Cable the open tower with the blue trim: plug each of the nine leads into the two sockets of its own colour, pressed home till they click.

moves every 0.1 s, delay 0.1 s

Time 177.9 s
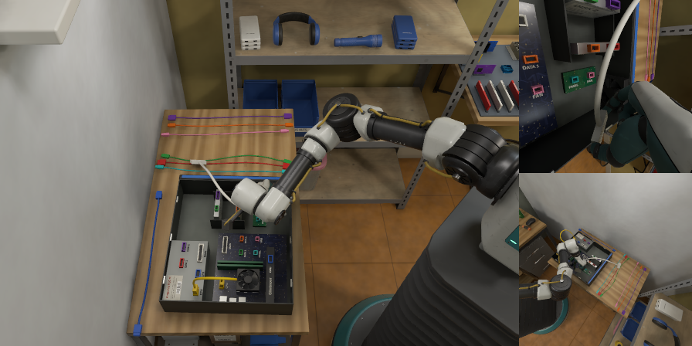C554 R512776424561579500460531586029t513517624i517577625m506545562r490543556l478542551e557702447

R477504490506511527500
R478500489505511527500
R479498488504512527500
R480495487502512527500
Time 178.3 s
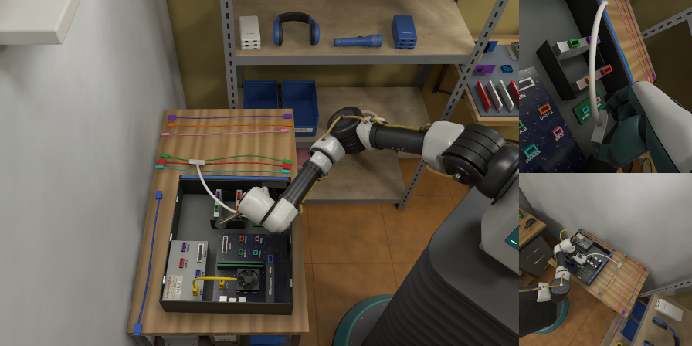C554 R501779420527596499467510594029t513517624i517577625m506545562r490543556l478542551e561711444

R481493487501512527500
R482490486501511527500
R483487485500512527500
R485484484499511527500t505532491i502466489
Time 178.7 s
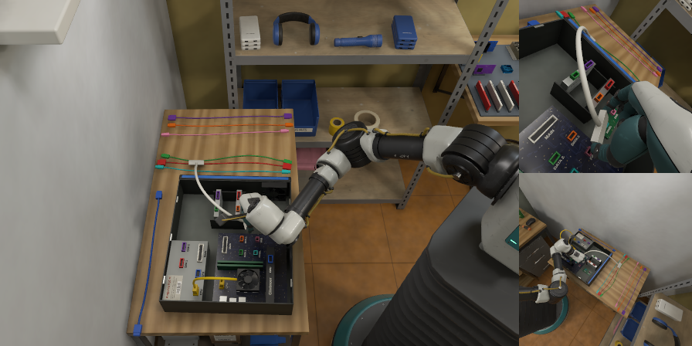C554 R491776415489599499482499598029t513517624i517577625m506545562r490543556l478542551e565720440

R486483484498511526500
R488487485498510524500
R488493488498509521500
R491505492498505514500
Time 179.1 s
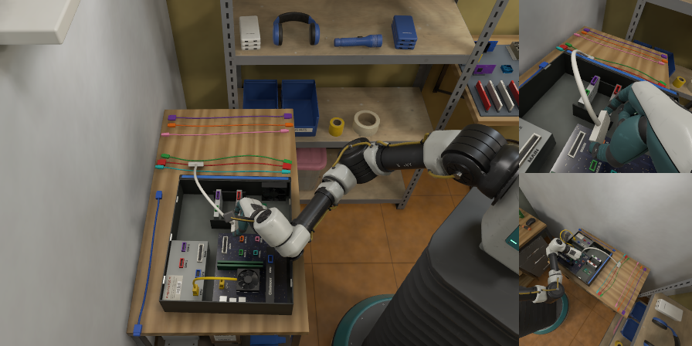C554 R484771409455589500498499600029t515516624i515577625m506545562r490543556l478542551e569729434

R493512495499502507500
R497510498
hold
hold
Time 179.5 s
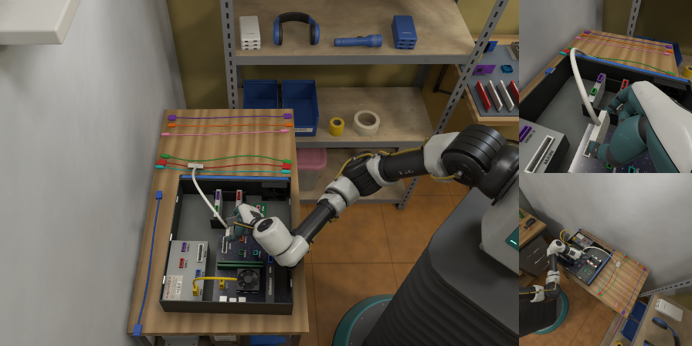C554 R481774407447585500501500600029t515516624i515577625m506545562r490543556l478542551e572735427

Rt501532491
R501500499
R500509499501500501500
R500518499501500502500
R500523499502499503500
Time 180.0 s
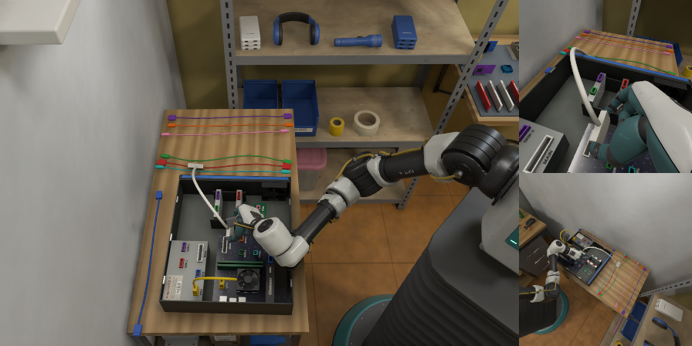C554 R481776407447585501501500600029t514516624i515577625m506545562r490543556l478542551e573736427

R500524499502499504500
R501524499501499503500
R501522499501499503500
R501516500
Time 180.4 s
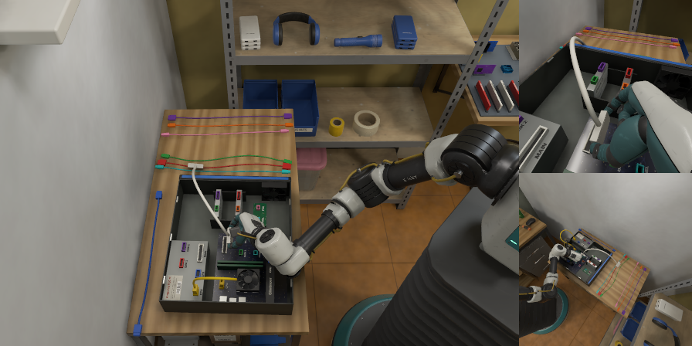C554 R481786407444583502500498600029t514516624i515577625m506545562r490543556l478542551e577740421

R501509500
hold
hold
hold
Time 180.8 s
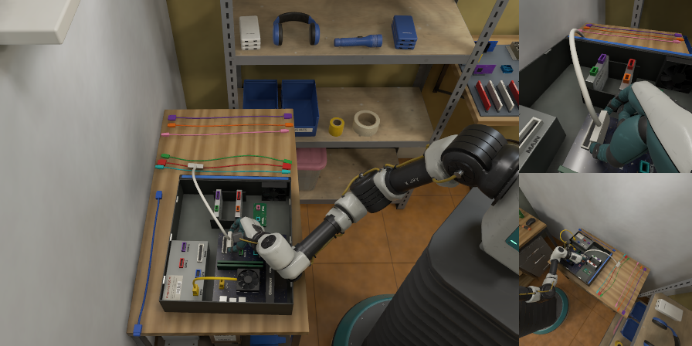C554 R481791408442582502500498600029t514516624i515577625m506545562r490543556l478542551e578742419

R489500499
R479501499499501500500
R482500499
hold
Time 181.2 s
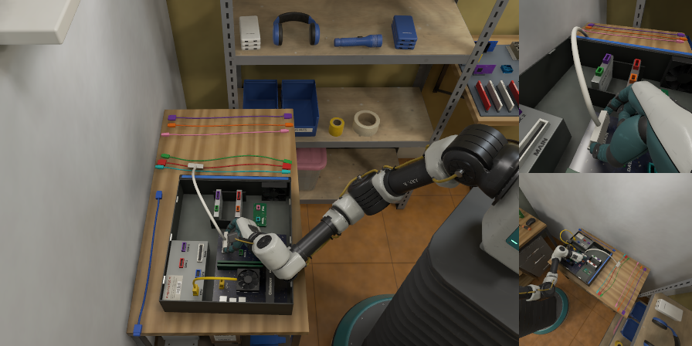C554 R477792407442582502500498600029t514516624i515577625m506545562r490543556l478542551e575742416

hold
hold
R502499499t501532491
R502500499
